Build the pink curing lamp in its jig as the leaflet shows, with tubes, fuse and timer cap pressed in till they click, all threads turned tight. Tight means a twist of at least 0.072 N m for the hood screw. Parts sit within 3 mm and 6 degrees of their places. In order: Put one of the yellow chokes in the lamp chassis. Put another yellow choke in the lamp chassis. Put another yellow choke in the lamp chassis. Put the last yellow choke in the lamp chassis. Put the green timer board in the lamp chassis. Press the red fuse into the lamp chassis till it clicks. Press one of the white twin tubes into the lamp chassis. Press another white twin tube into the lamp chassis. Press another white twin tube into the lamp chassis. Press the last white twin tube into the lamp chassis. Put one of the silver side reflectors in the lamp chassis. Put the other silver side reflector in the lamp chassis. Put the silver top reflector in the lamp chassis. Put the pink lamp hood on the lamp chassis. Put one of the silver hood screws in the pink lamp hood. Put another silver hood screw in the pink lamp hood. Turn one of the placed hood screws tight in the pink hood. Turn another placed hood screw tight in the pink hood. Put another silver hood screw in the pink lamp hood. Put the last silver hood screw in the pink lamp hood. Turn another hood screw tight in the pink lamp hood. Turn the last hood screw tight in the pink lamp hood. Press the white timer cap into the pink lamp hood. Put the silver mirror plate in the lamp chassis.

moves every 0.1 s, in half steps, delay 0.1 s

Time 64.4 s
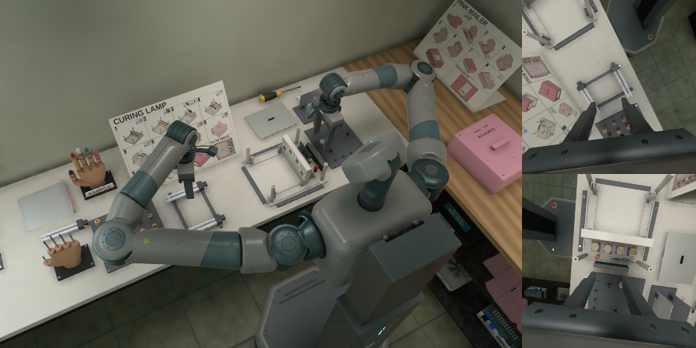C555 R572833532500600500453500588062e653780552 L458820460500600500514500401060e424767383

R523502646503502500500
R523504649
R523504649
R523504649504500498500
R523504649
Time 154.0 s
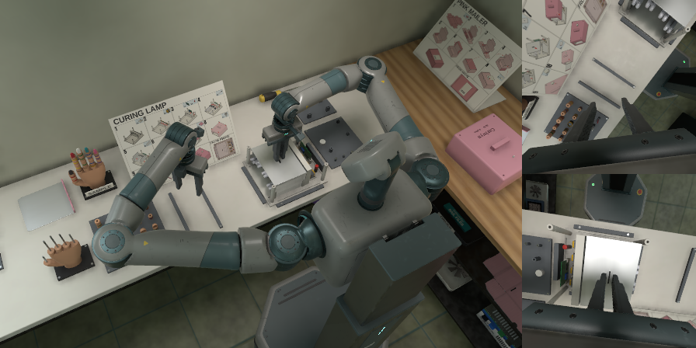C555 R533835505500600500412500453014e607771549 L458821458500600500594500467060e424769382

R582482529500516500540
R612488541500522500540
R632488546500526500527
R643490548500530500500e656496511
R648492547500532500500e666494501
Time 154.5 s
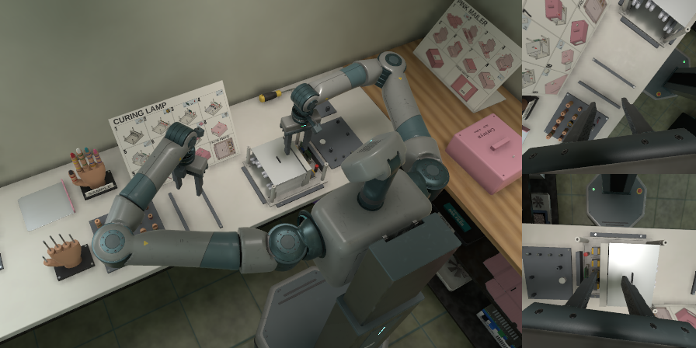C555 R553831513499600500406499467058e632771553 L458821459500600500594500467060e424769382

R649492545499532499500
R650494544500530497500
R653494541500530497500
R653494538500530497500
R653494535499532499500e673506437
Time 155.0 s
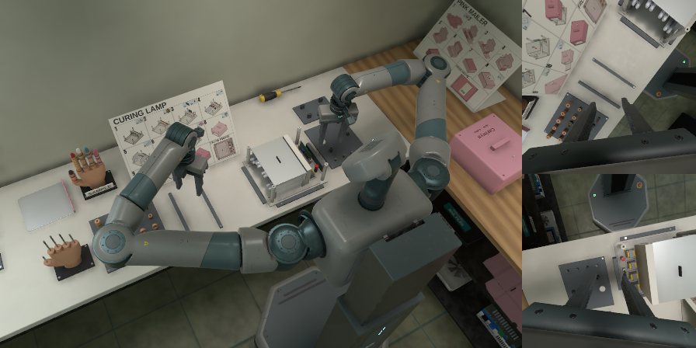C555 R585830523499600500401499489058e670771547 L458821459500600500594500467060e424769382

R653494532499532499500
R654494528500532500500
R654494525501532499500
R655494524501532499500
R654494522500530497500
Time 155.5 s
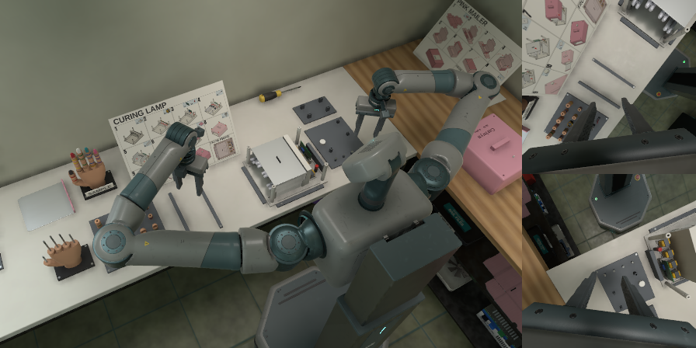C555 R618829530499600500401499513058e706774527 L458821459500600500594500467060e424769382

R654492519500530497500
R654494517500530497500
R655494512501532499500
R655494509501532499500
R656494505501532499500
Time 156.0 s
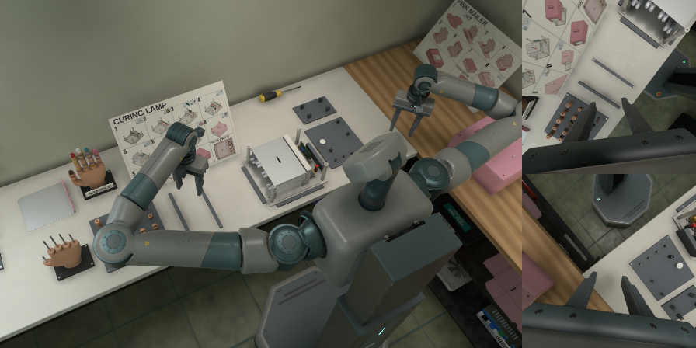C555 R651828534499600500407499536058e730778498 L458821459500600500594500467060e424769382

R654492504500532497500e556518375 Le499500501
R654492501500532497500
R653494500500530500500e538502385
R654496495500530500500e531474384 Le500500503
R655494494501530499500e524450386
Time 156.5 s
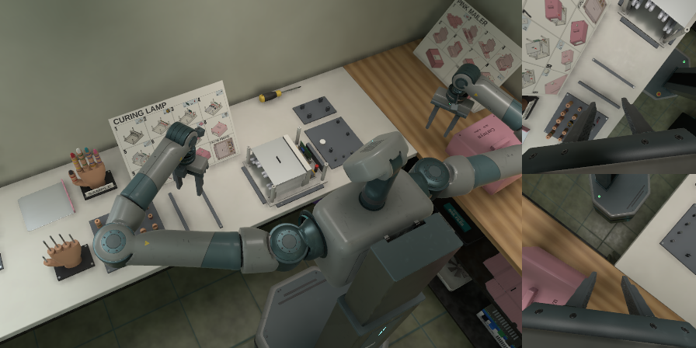C555 R688827535498600500419499558058e740779470 L458821459500600500594500467060e424769383

R655492491501532496500e515454405
R654490490501532496500
R654494487500530497500e506468426
R651496484501530499500e502460433
R641498483501528499500e499468450
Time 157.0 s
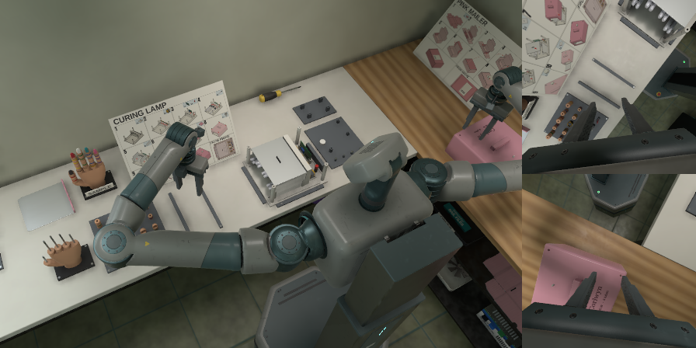C555 R718826533499600499433500574058e743771451 L458821459500600500594500467060e424769383

R622498482501524499500e500486462
R593498488501518499500
R565500492501514499500
R535502494
hold
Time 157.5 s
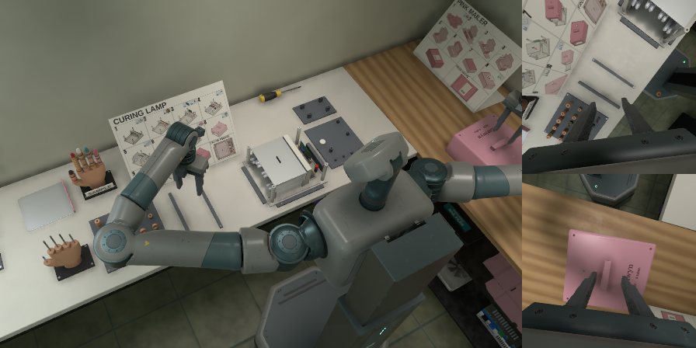C555 R741826530499600500446499584058e743769445 L458821459500600500594500467060e424769383

hold
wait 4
R499498499
hold
hold
R499516499500500500486
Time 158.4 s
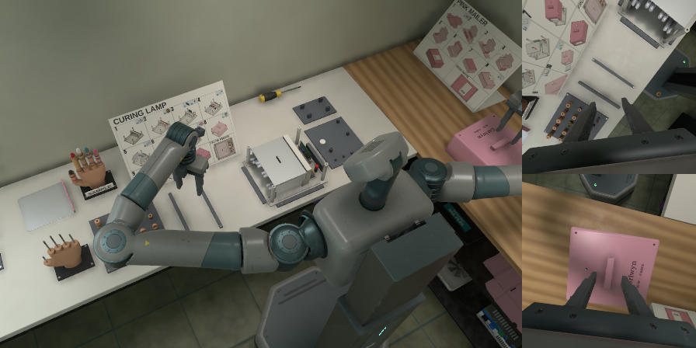C555 R741826530500600500446500584058e743769445 L458821459500600500594500467060e424769383

R499536499
R499548499499500499500
R500548497
R500540497
R500534497e501516499
